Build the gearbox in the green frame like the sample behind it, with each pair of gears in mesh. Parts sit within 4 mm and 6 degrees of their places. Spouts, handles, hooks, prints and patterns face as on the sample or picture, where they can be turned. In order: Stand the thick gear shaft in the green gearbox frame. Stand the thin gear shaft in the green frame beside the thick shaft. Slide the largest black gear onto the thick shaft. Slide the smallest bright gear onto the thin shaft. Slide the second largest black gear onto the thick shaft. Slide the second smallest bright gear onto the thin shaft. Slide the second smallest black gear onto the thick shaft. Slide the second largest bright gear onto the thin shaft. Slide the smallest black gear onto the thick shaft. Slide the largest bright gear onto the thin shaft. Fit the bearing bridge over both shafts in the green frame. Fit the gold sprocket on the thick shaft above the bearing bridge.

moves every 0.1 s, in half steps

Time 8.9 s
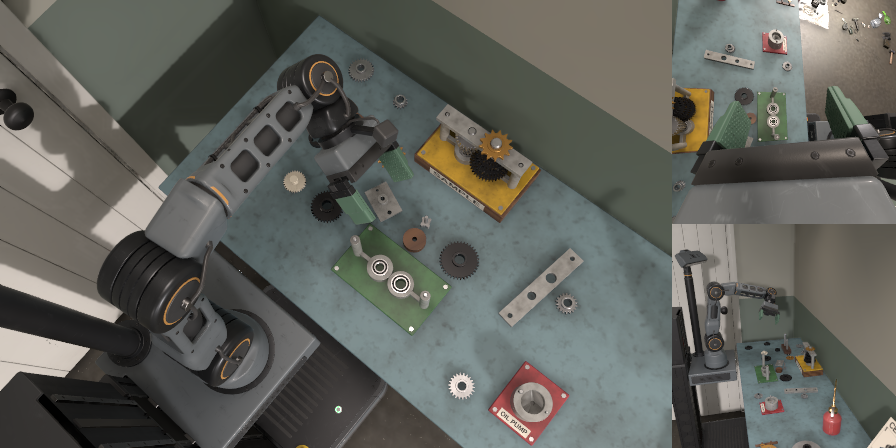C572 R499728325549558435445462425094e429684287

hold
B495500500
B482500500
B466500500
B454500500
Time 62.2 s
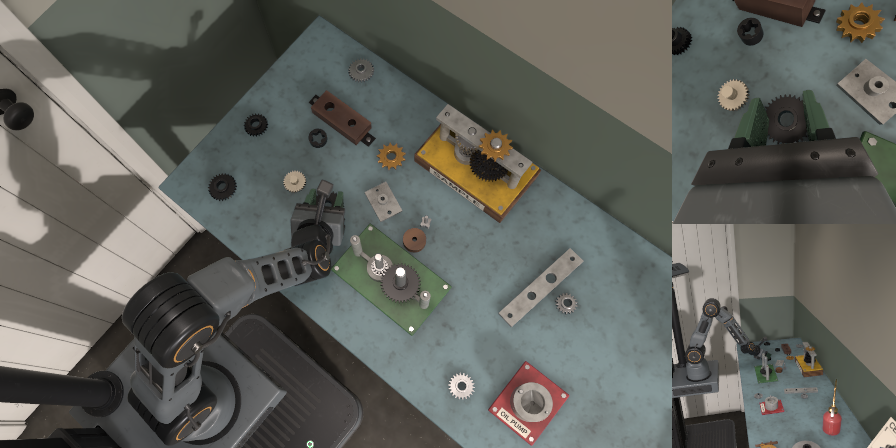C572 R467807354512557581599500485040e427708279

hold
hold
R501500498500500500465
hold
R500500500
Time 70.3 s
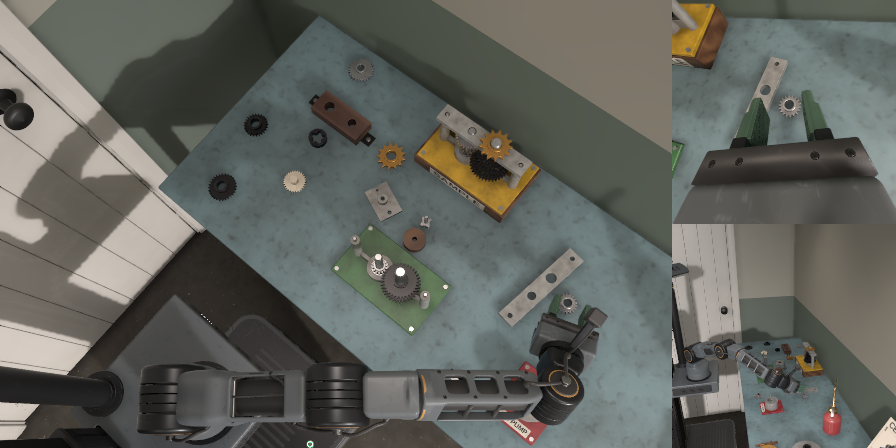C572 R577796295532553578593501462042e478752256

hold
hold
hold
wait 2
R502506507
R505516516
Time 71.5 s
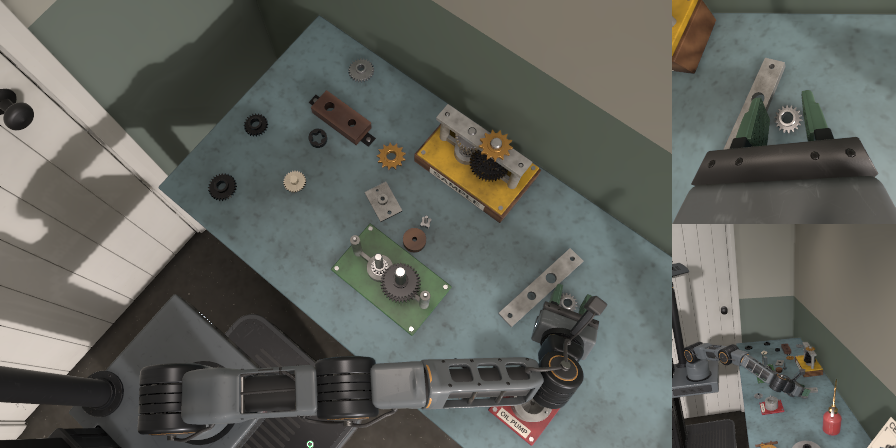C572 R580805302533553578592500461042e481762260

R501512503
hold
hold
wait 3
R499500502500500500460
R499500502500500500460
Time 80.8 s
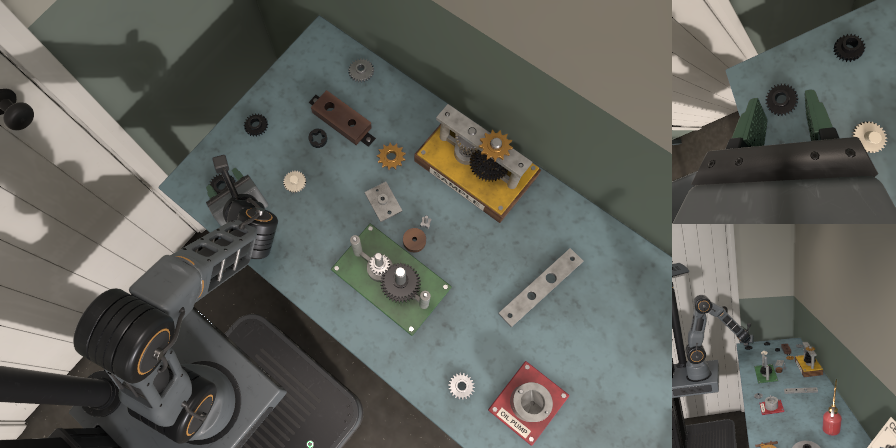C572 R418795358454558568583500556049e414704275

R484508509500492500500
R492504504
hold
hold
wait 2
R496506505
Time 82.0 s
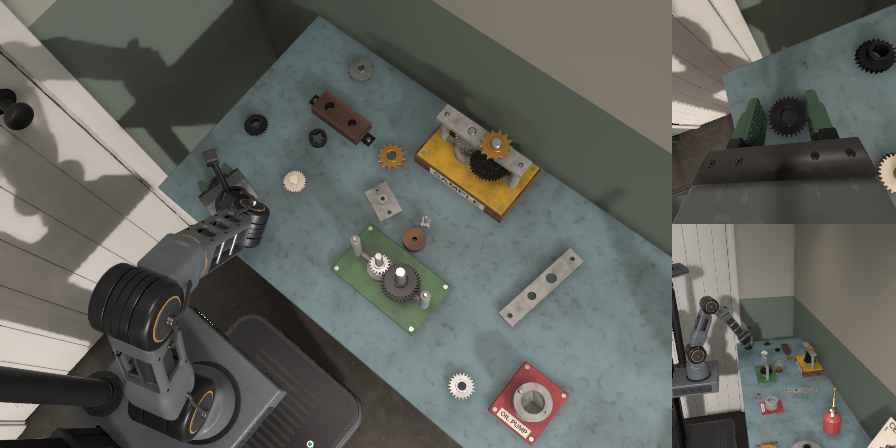C572 R410804365451558566580500560049e416708285

R496520505
R497512501
hold
hold
hold
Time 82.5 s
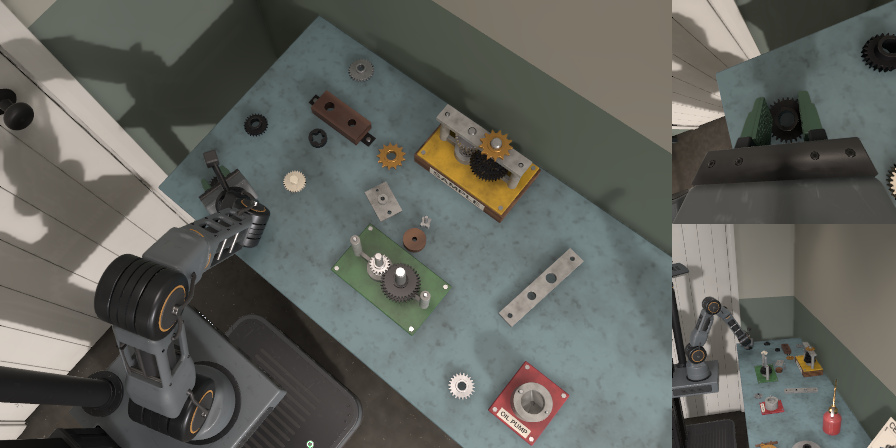C572 R410807366451558566580500560035e416709287

R500500500500500500465
hold
hold
hold
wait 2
R500486500
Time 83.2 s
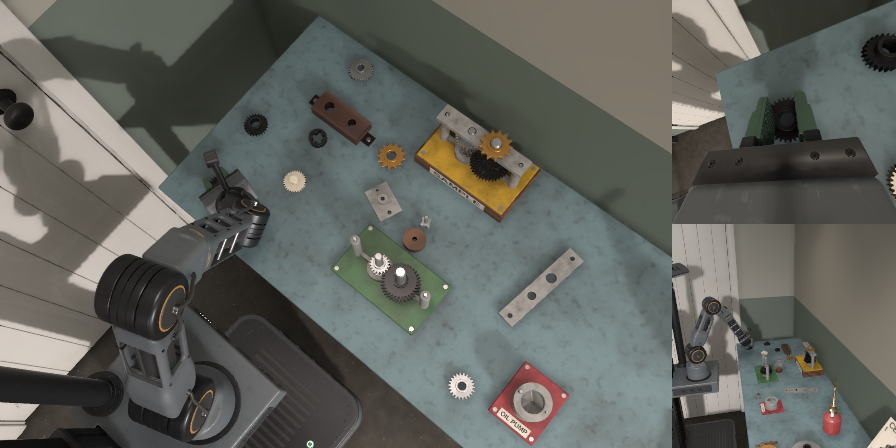C572 R410807366451558566580500560027e416709287

R503468499
R511442491500504500500
R527424482502508501500
R550426464502512501500
R569444452500518500500
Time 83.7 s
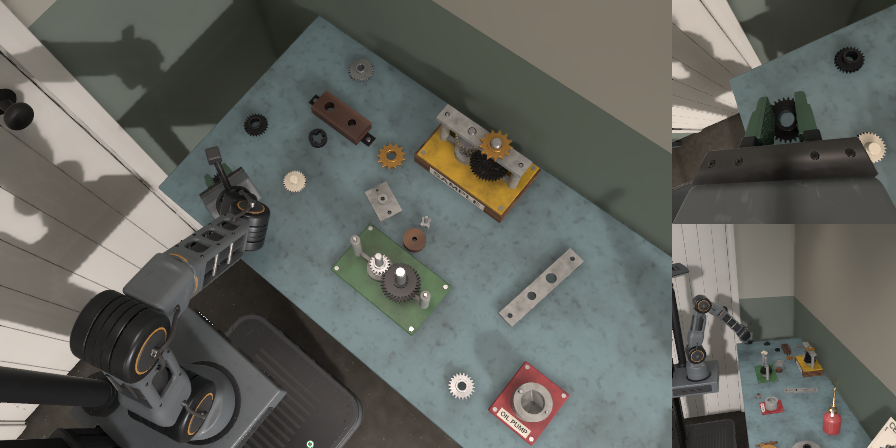C572 R417791360456557569584500554027e413704274

R582460443500522500500
R588472439500524500500
R591478436500524500500
R591478436500524500500
R592478434500524500500
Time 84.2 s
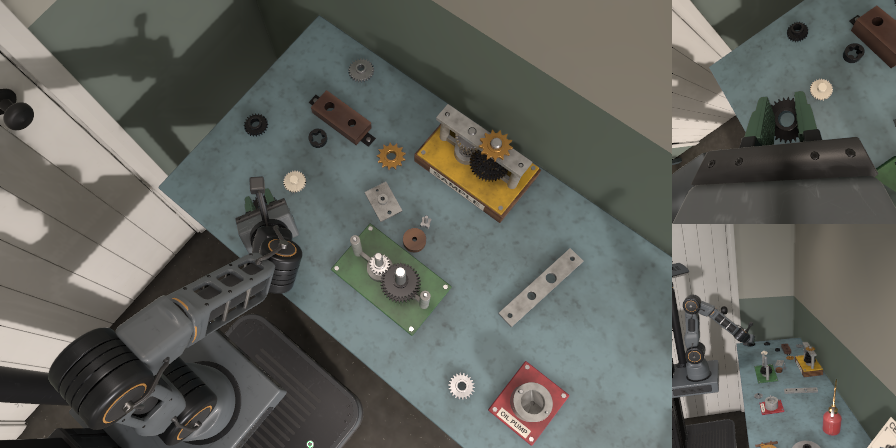C572 R440784344471557577594500535027e408702260

R591478436500526500500
R591480436500526500500
R592480434498524499500
R592478434498524499500
R594478435500524500500
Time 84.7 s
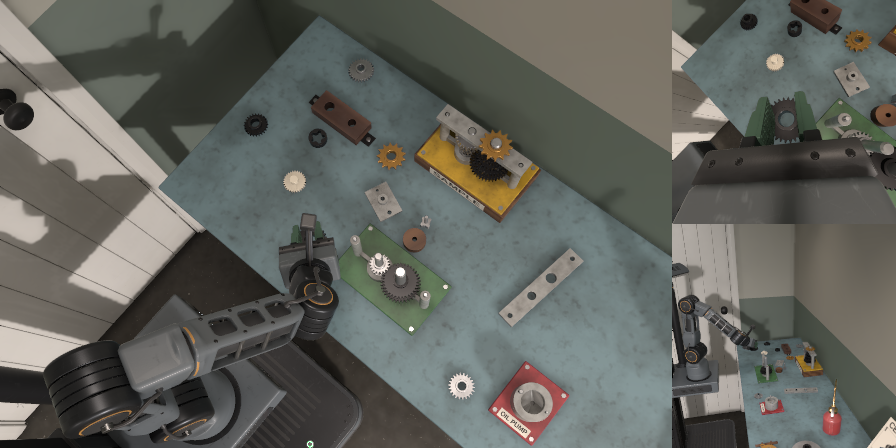C572 R461779328487558581599500516027e406701257

R591478436500524500500
R591478436500526500500
R592478434501526498500
R592480434501524498500
R589480437500522500500
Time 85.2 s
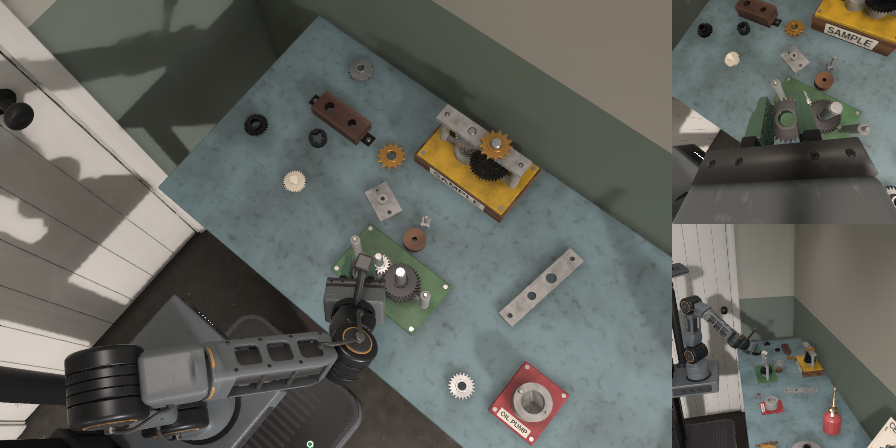C572 R487773310507557582600500492027e410702257

R583480441500522500500
R569484452500520500500
R550488464500514500500
R532492479500508500500
R518496489500504500500
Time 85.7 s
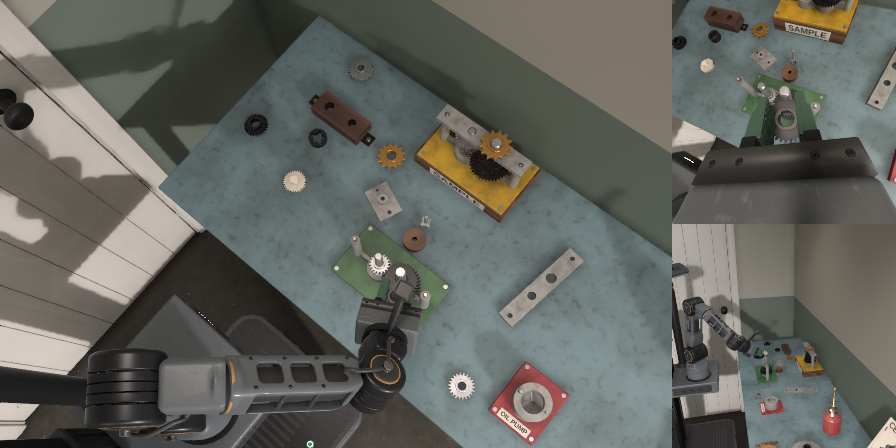C572 R500769300516558580598500479027e417702257

R508498494
R501500498501502498500
R500500500
R499500502500500500500
hold
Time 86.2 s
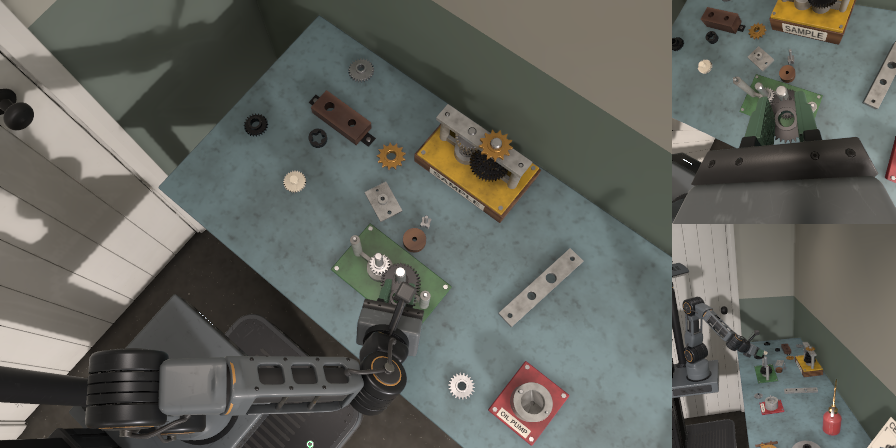C572 R501769300518558580598500478027e417702257

hold
hold
R501498515
R502500532500498500500
R504504552
R505510561502496501500
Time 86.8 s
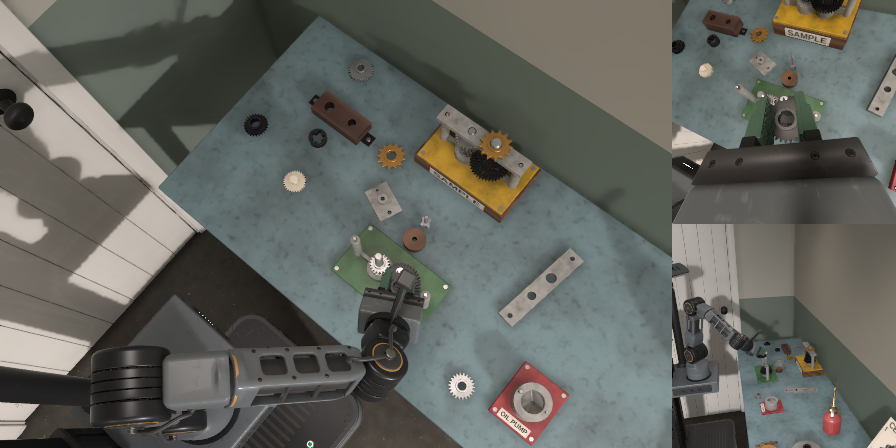C572 R502769304517558580598500479027e418703258

R505516548
R502522526
R499526508
R499530502
R500540500
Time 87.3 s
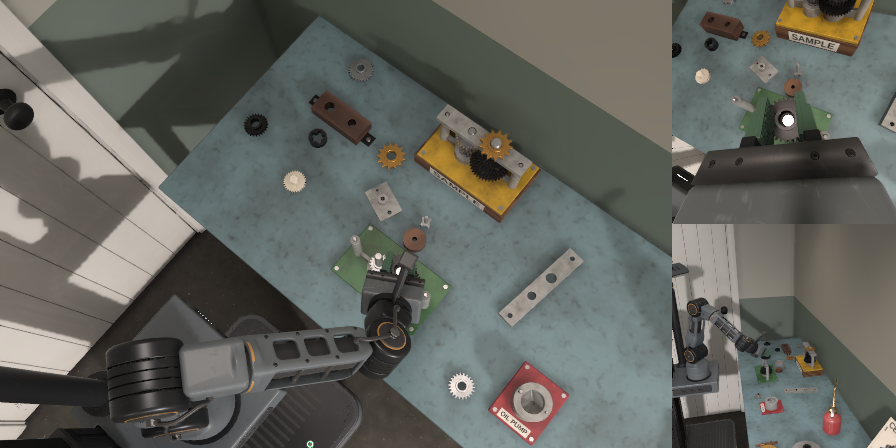C572 R502775313516557581598500481027e423704260

R500548500
R500556500498500499500
R501554498
R498544499
R498530499
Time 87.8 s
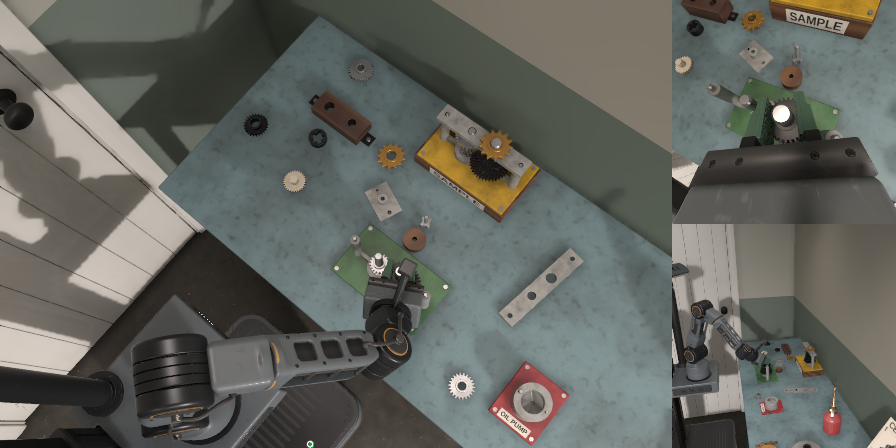C572 R502788313516557580598500481027e430706261

R500520500
R500514500
hold
R498506499
hold
hold
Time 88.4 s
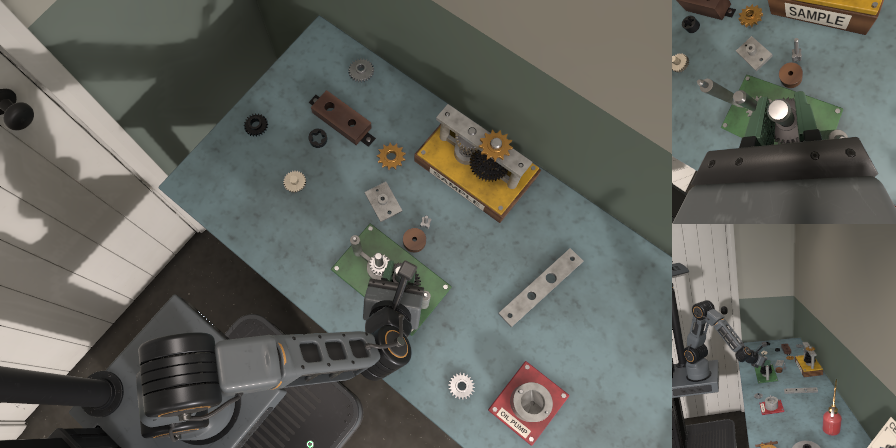C572 R502791313516557581598500480027e432707261

R500504500500500500510
R500500500
hold
hold
hold
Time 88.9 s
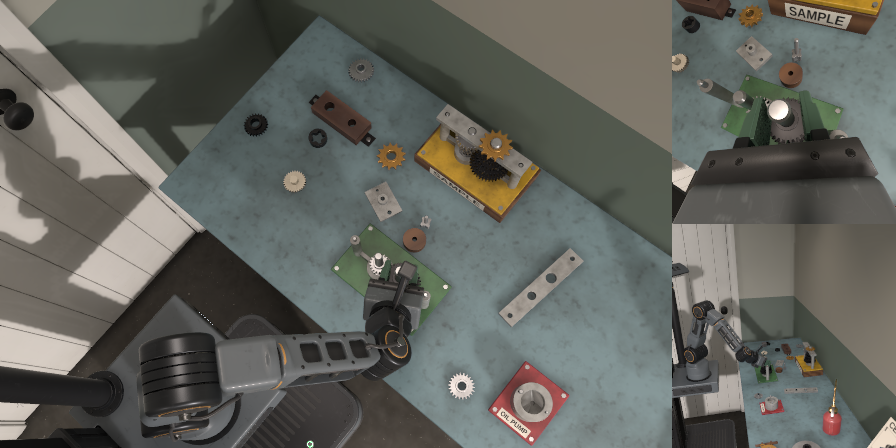C572 R502791313516557581598500480037e432707261

R499498497
R498492489
R496486475
R494478456
R497474440499502502505
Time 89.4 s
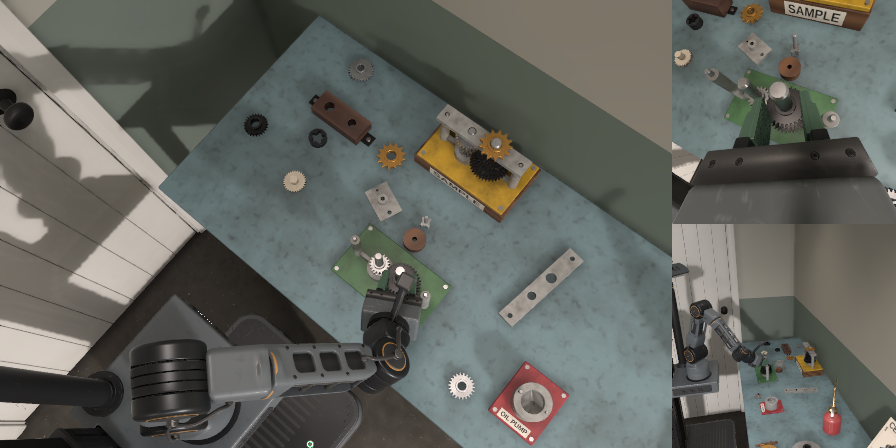C572 R501788306517557581598500480037e429705259

R515482425497512501500
R537496415498524499500
R552510408500530500500
R555518407500532500500
R557524407500532500500
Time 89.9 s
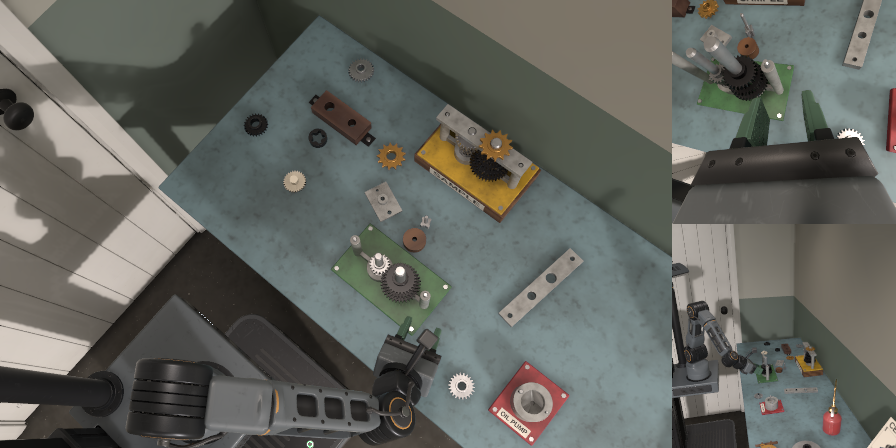C572 R511788286532557576592500461042e430706254

R555528407500532500500
R553530410500530500500
R550528415500528500500
R540522431498524499500
R530518449498518499500
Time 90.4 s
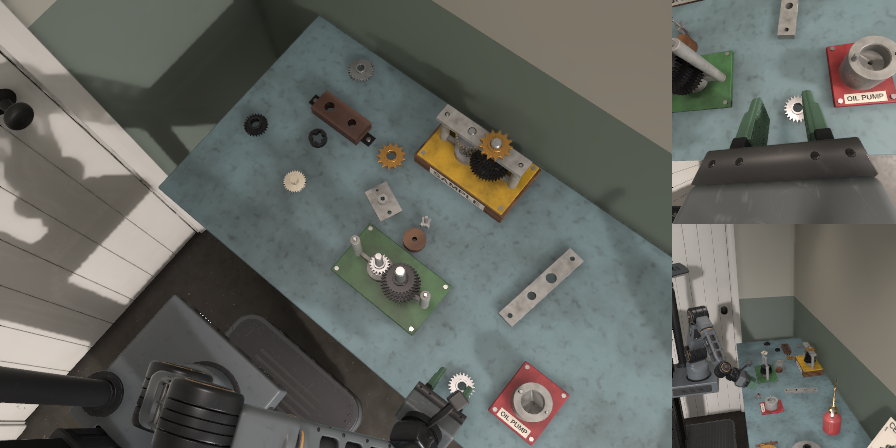C572 R524795262551557564578500438042e438709247

R519510468500512500500
R510506482
R503504492500504500500
hold
hold
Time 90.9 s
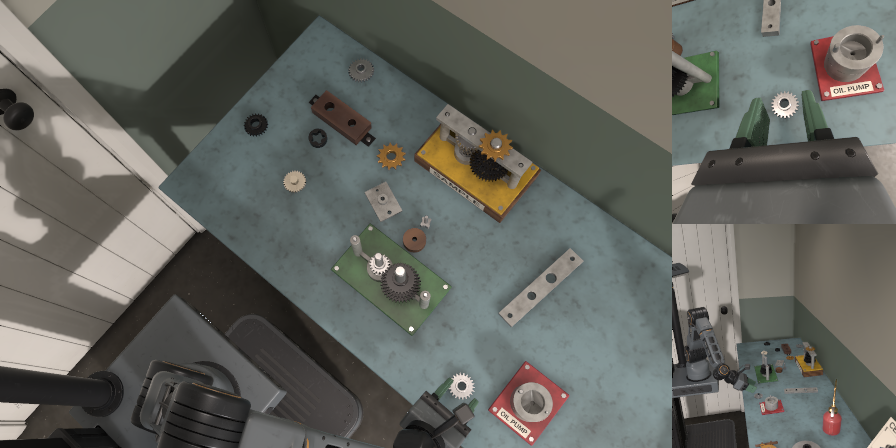C572 R526797259554557562575500434042e440711246

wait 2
R504506508
R509514516500498500500
R515528524
R518536529500498500500
R514536526
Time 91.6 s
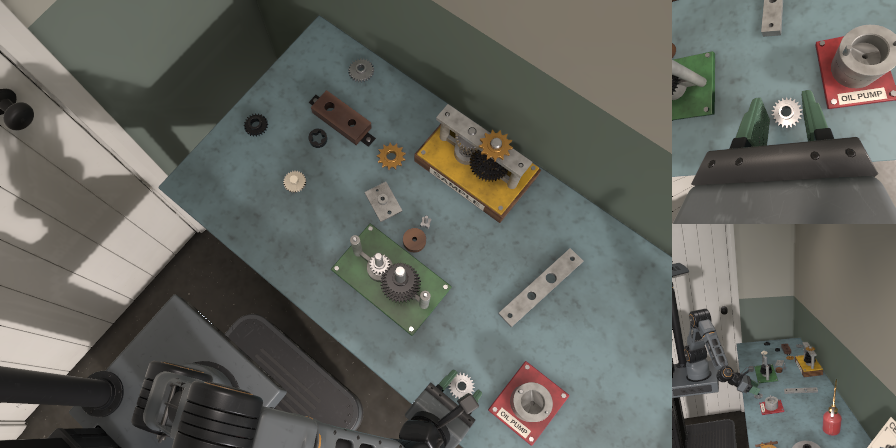C572 R528801262553557562576500435042e444713246

R509530516
R504520508
R501510503
R500504500
R500502500
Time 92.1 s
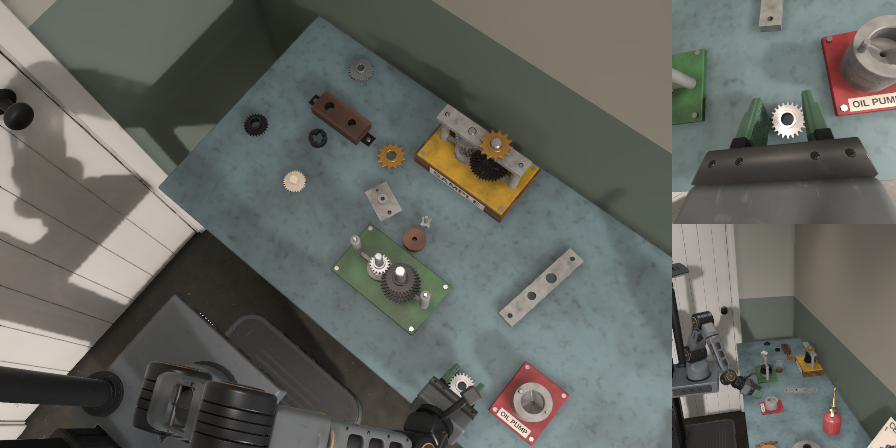C572 R530807265553557562576500435042e448715247

hold
hold
hold
R500500500500498500460
R500500500500498500460
R500500500500500500460
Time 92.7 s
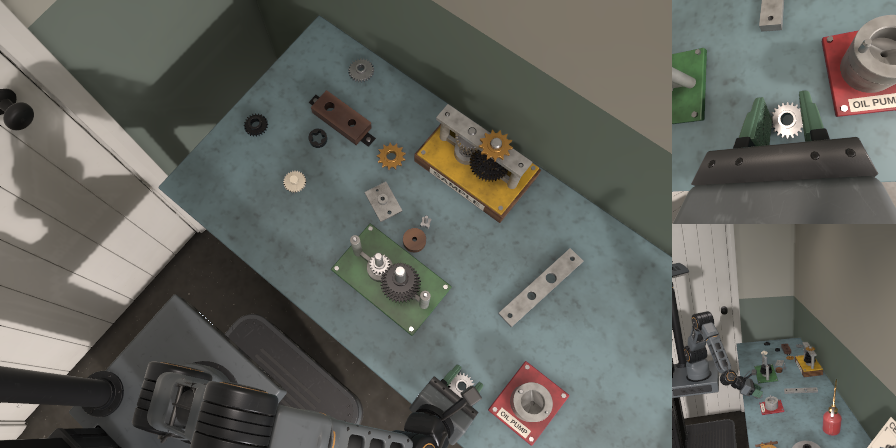C572 R530807265553557563577500436032e448715247

R500500500500500500463
hold
hold
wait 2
R500492500
R500480500
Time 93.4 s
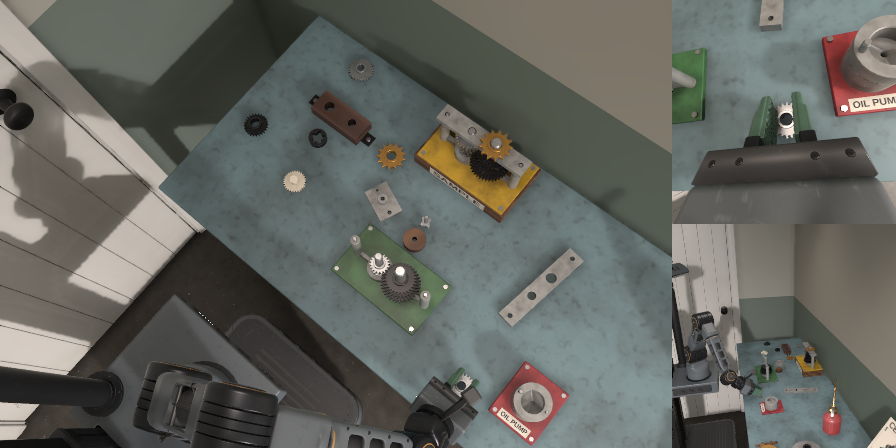C572 R530806265553557563577500436021e448715247

R496468507
R486460516500498500500
R470454534500494500500
R453450552500492500500
R440452566500490500500
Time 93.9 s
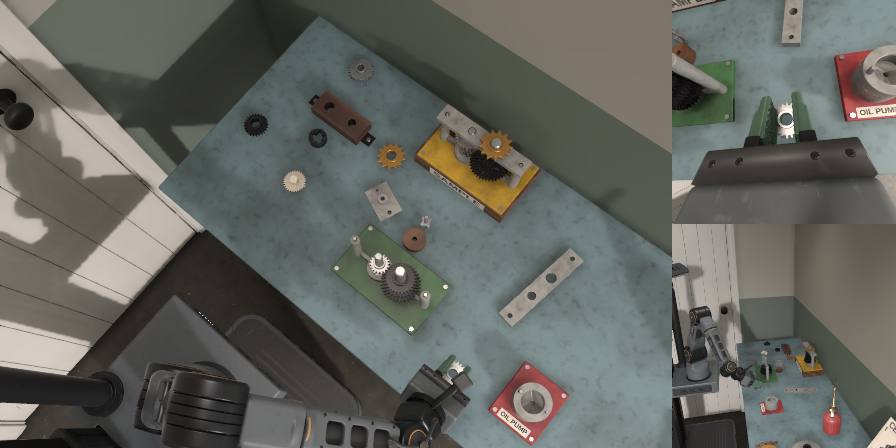C572 R524796272551557564579500438021e438709251

R433456573500488500500
R433458574500486500500
R435458575500486500500
R432458576502486501500
R433458574502488501500
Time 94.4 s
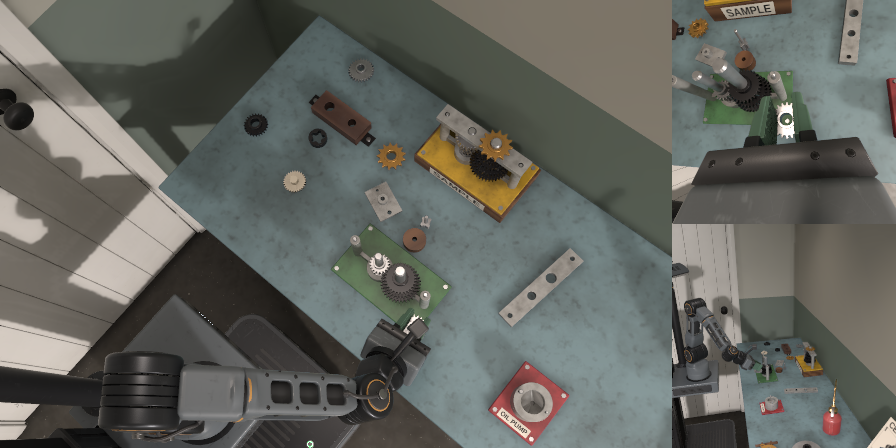C572 R509786289544558569584500446021e419703256

R435458573500488500500
R438460570500488500500
R447466558502490501500
R457474545502492501500
R473480531500494500500
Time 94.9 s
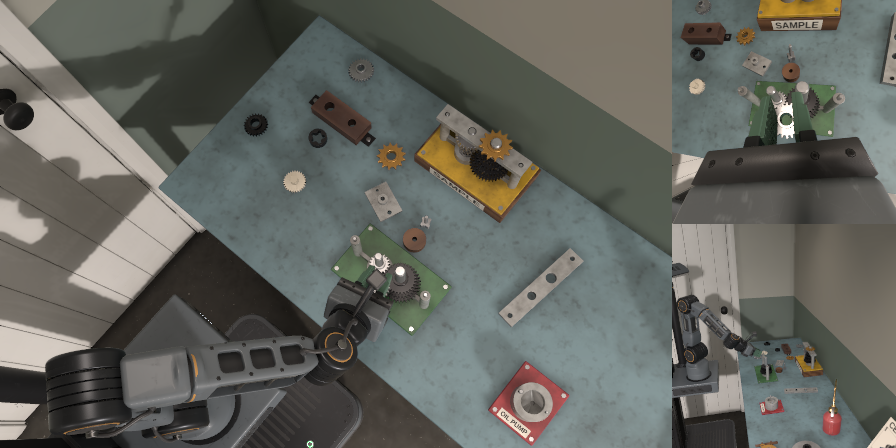C572 R492776307537557573589500455021e404701256

R485488520500496500500
R493494508
hold
R500500500
hold
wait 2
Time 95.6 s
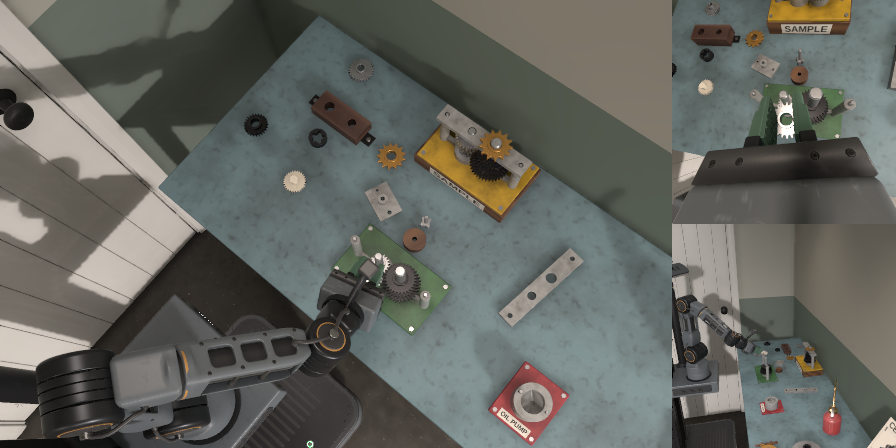C572 R490774310535557574590500457021e402701256

R504500512
R508502526
R515506543
R519510551
R513516542
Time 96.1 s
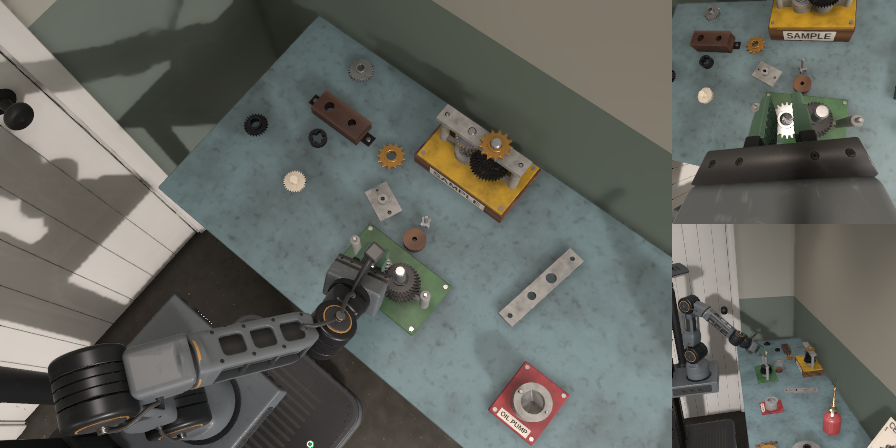C572 R493775318535558574590500457021e407701257

R507522523
R503524509
R501526503
R500530500
R499534497
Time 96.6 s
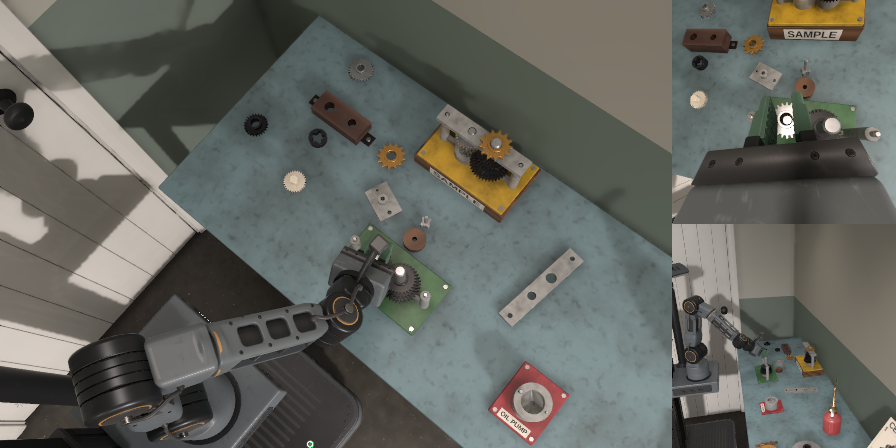C572 R494781321535557574590500457021e413702260

R501538498
R501538498
R500532500
R498526499
R498518499
